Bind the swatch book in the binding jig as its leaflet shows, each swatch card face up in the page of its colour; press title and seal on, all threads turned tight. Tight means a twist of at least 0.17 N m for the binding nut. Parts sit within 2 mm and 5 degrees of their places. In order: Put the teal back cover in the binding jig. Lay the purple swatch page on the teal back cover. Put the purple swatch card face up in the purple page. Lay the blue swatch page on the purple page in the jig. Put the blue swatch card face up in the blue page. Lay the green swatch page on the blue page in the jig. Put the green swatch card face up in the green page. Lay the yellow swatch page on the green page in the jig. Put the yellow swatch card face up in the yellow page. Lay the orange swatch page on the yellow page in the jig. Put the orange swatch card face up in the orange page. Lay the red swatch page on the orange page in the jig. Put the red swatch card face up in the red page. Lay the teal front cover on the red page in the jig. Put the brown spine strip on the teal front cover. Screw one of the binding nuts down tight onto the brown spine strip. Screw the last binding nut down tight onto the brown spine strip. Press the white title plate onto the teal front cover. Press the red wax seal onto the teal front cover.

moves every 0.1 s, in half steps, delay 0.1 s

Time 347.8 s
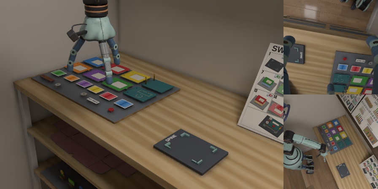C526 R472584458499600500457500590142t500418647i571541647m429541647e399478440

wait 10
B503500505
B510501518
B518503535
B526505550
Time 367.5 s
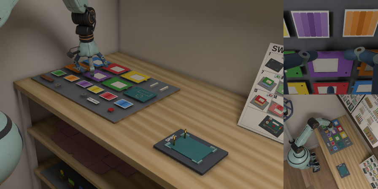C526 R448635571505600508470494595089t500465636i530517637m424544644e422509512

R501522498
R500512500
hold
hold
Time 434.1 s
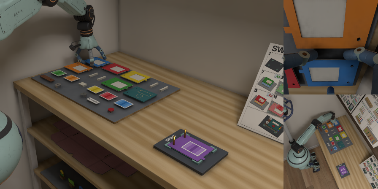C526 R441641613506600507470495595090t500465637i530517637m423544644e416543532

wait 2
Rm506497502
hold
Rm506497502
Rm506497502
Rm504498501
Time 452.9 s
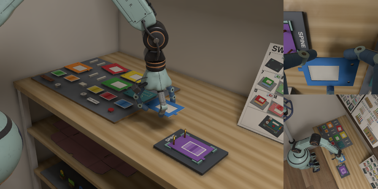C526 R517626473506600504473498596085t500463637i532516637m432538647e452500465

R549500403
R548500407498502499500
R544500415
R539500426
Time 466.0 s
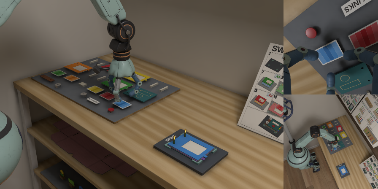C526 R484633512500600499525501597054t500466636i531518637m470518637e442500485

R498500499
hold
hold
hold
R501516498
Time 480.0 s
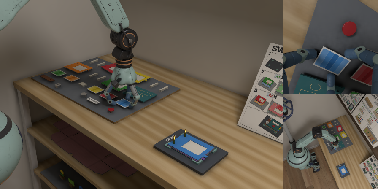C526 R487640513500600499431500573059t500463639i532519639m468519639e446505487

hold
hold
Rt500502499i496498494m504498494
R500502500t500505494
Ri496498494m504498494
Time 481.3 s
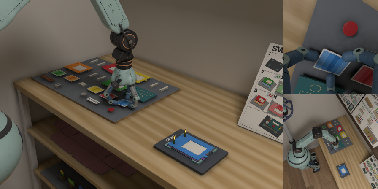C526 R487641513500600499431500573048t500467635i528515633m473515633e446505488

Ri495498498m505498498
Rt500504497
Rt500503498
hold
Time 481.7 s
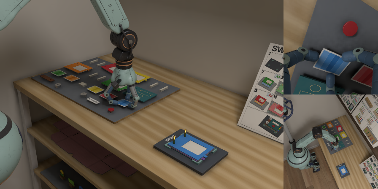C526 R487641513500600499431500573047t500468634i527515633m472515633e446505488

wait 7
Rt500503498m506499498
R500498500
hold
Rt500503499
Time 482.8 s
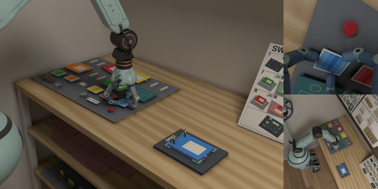C526 R487641513500600499431500573047t500468633i528515633m473516633e446505488

Ri493497497m506496497
Rt500503499m507496497
hold
Ri493497497
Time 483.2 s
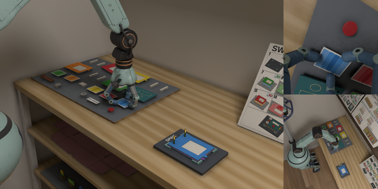C526 R487640513500600499431500573046t500469633i527515632m473515632e446505488

R500500500
R500494500
R500488500
R500484500
R500482500
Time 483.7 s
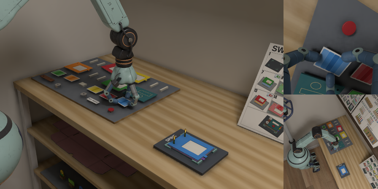C526 R487639513500600499431500573046t500469633i527514632m473515632e446504487

R500488500
hold
hold
R500496500
R500492500
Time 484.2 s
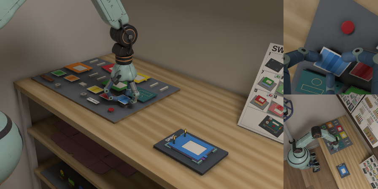C526 R487637513500600499431500573046t500469633i527514632m473515632e444503486

R500488500
R503480497
R509464488
R517452476
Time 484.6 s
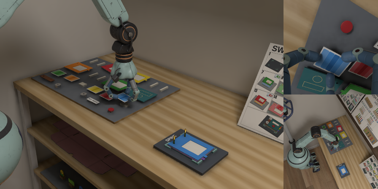C526 R487634512500600499431500573046t500469633i527514632m473515632e443501485

R538462452500498500500
R554480430t500504498i495497499m505497499
R563494422t500501501i503502503m497502503
R541498449t500500501m496502503
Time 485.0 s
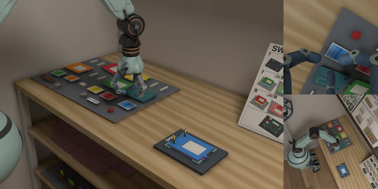C526 R495626502500600500431500572034t500472632i520512630m480512630e443497478

R513500483
hold
R499500502500500500500t500498500i502501500m498501500
R494500507t500493504i510506508m490506508
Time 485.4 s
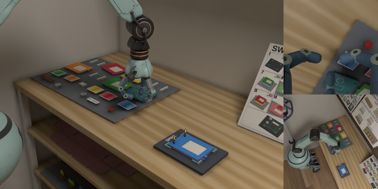C526 R500626496500600500431500572039t500472633i524514633m476513633e446498475

R485500519t500489508
R472500534t500492507
R465500544t500494504
R462508548t500497502
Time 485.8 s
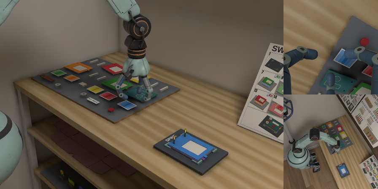C526 R497626500500600500431500572059t500463639i533519640m467519640e444498477

R465520544t500499501
R475530531
R488532515500500500500t500502499
R497522503t500501499
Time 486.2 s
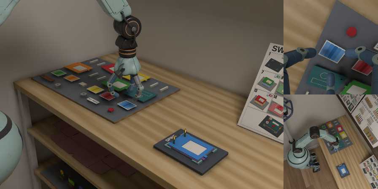C526 R490630509500600499431500572061t500461641i533519641m467519640e443499482

R500510500t500499500
hold
hold
hold
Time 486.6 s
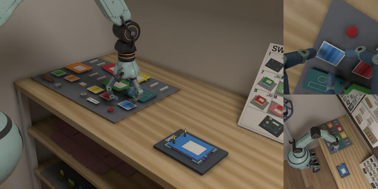C526 R489633509500600499431500572061t500461641i533519641m467519640e444500484

R502514499
R502530499498502499500
R502534501
R502530501500500500500
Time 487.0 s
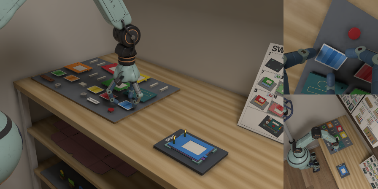C526 R489637509500600499431501573062t500461641i533519641m467519640e445503485

R500520500
R500510500
R500504500
hold
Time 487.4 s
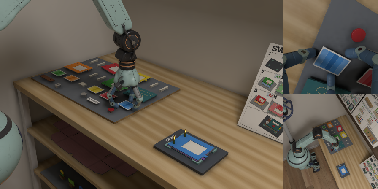C526 R490640509500600499431501573062t500461641i533519640m467519640e448505486

hold
R500506500t500504496i496497494m504498494
R500510500t500505494
hold
Rt500503499i500500501m500500501
Rt500500504i497499501m503498501
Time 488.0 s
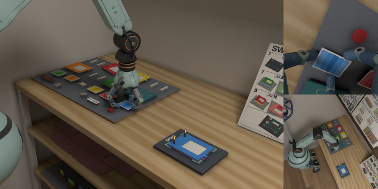C526 R490641509500600499431501572054t500465636i530517635m470517635e448506486

hold
Rt500501501i496498498m504497498
hold
Rm504499498
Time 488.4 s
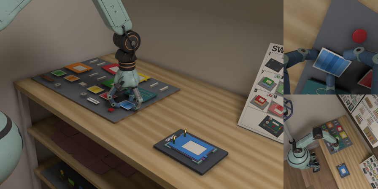C526 R490641509500600499431501572053t500465639i530516637m470516636e448506486

hold
Rm503500499
R500496500
R498490499
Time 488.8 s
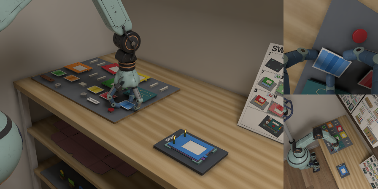C526 R490641509500600499431501572052t500465638i529516635m471516636e448506486

R500482500
R500480500t500502499
R500486500
hold
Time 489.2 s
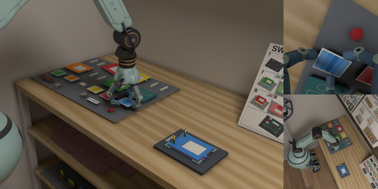C526 R490638509500600499431501572052t500465638i529516635m471516636e446504485

hold
R500500500
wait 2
R500496500
R500492500
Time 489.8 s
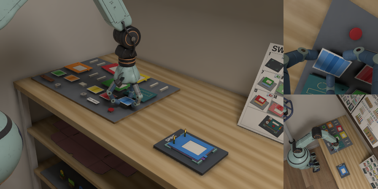C526 R490637509500600499431501572052t500466637i529516635m471516636e446503485

R500488500
R501482498
R506466491
R515452481i497500500
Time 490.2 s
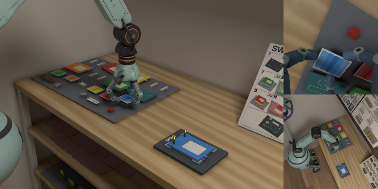C526 R490634509500600499431501572052t500466637i529516635m471516636e445502484

R534458458
R551474435
R560488423
R564496418i496499499
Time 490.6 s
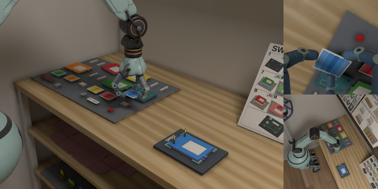C526 R497626500500600499431500572052t500466637i530517636m471516636e444498478

R564500418498498499500
R566500418
R564500418i497499499
R564500418
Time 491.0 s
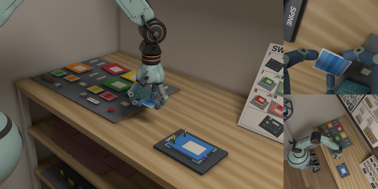C526 R511625482499600499430500572052t500466637i529517636m471517636e452501469

R564500418
R566500418
R564500416
R564500418
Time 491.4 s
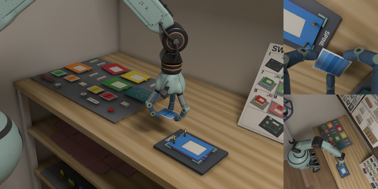C526 R526625464499600499430500572052t500466637i529517636m471517636e459507461

R557500426
R550500437
R538500450
R526500466
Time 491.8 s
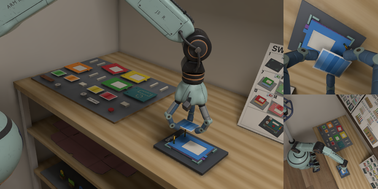C526 R538625448499600499430500572052t500466637i529517636m471517636e466515452

R515500483
hold
hold
hold
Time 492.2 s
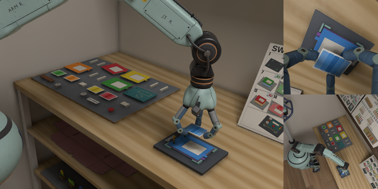C526 R542625444499600499430500572052t500466637i529517636m471517636e468518449

hold
R501514498
R501528498500498500500
R502540499
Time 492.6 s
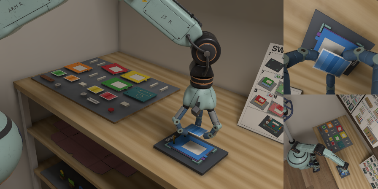C526 R542627444500600499430501572052t500466637i529517636m471517636e469518449

R502544501
R500540500
R500530500
hold
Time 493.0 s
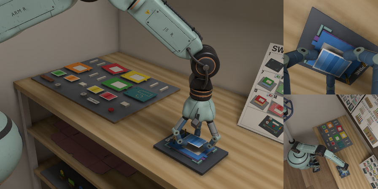C526 R542635443499600499430500571052t500466637i529517636m471517636e471523449

R500504500
hold
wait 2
R502504501
R502506501
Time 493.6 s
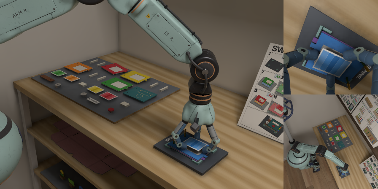C526 R543637443500600499430501571052t500466637i529517636m471517636e472524449

hold
R500502500
hold
hold
hold
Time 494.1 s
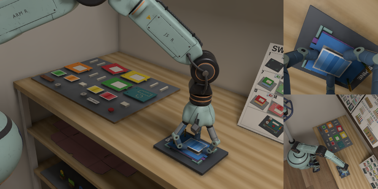C526 R543638444500600499430501571052t500466637i529517636m471517636e472525449

Ri498499499m502500499
Rt500501500i499500500m501500500
Rt500497503i502501503m498501503
Rt500496505i504502505m497502505
hold
Rt500496503m498501503
Ri502501502
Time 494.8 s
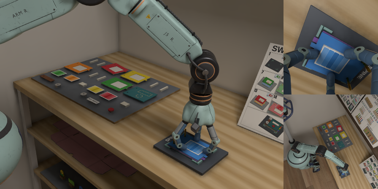C526 R543638444500600499430501571056t500465640i531518640m468518639e472525449

hold
Rt500496500i502502502
Rm498501502
R498506499i503502502
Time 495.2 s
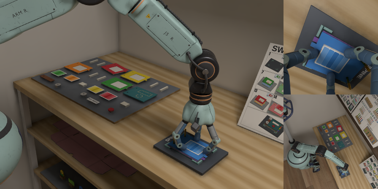C526 R543637444500600499430501571057t500464641i532518640m468518640e472525449

R498502499m497501501
R500496500t500500501i504502502m497501501
R500486500
R500482500i501501500m499500500
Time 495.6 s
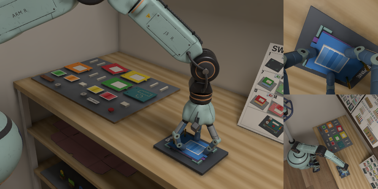C526 R543637444500600499430500571062t500461641i533519642m466519641e472524449

R500484500i499500498m501500499
R500490500
R500496500t500500499
hold
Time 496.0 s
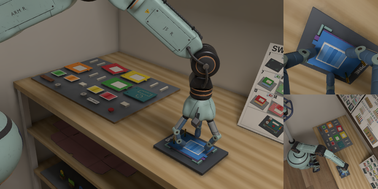C526 R543634444500600499430501571062t500461642i534520641m466519641e471522449

hold
R499510502500496500500t500503497i499499499m501500499
R499520502500494500500t500505499i493496498m507496498
R499522502t500501499i498499497m502499497
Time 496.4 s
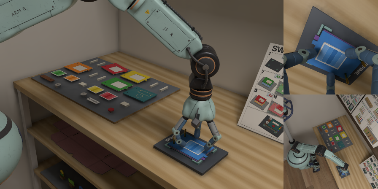C526 R542635444500600499429501570060t500463640i533519640m467519640e471523449

R499518502t500502499i496498499m503498499
R500514500t500508497i490494496m509495496
R500510500t500501499i501500500m499500500
Rt500503499i496497497m505497497
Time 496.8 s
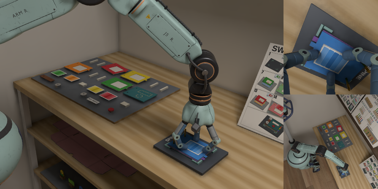C526 R543638444500600499428501569045t500468638i526515637m474515637e472525450

Rt500494500i507504500m494504500
Ri506504501m493504501
Rt500494500m494504501
R500506500t500500498i499499496m501499496
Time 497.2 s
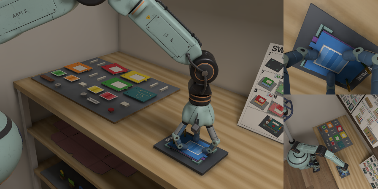C526 R543638444500600499428501569052t500464637i529516636m471517636e472525450

Rt500504497i500500499m500500499
R498508499t500505497i499499499m502499499
Rt500504498
hold
